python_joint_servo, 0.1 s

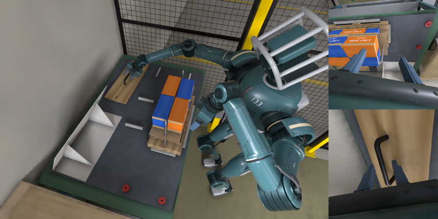R joints 87 46 -114 43 -94 38 -53, 671 -544 63, 53 -29 -80, -70 38 -60, 40. L joints 118 40 -77 111 -68 95 -146, 384 101 376, 23 -20 -95, 68 74 0, 78. Torso joints 368. Base. Camera 591 491 985, -11 -60 -79, -99 16 1
right.servo_j([1.518, 0.801, -1.994, 0.757, -1.647, 0.664, -0.917])
right.gripper.move(0.040)
left.servo_j([2.067, 0.706, -1.351, 1.942, -1.179, 1.652, -2.546])
left.gripper.move(0.078)
torso.move(0.368)
base.move(0.000, 0.000, 0.000)

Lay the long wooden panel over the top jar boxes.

right.servo_j([1.487, 0.770, -1.975, 0.689, -1.614, 0.651, -0.966])
